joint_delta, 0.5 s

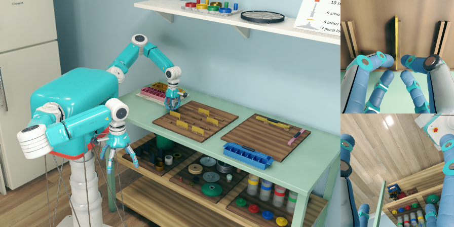R joints 86 82 -61 117 109 -98 -34, 391 -314 206, 0 0 -100, 0 100 0, 126, tips 0 -73 123, 72 0 123, 0 72 123, -72 0 123. L joints 41 111 -53 124 -79 68 -36, 310 477 64, -1 -1 -100, 46 -89 0, 18, tips 0 16 123, 16 0 122, 0 -15 123, -16 0 123. Torso joints 398. Base. Camera 989 -1382 1006, -31 84 -44, 93 36 2

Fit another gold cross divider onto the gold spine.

Rm500500500r500500500 L486487490496480483506493t500496500i497500500m500504500r504500500 B500500500
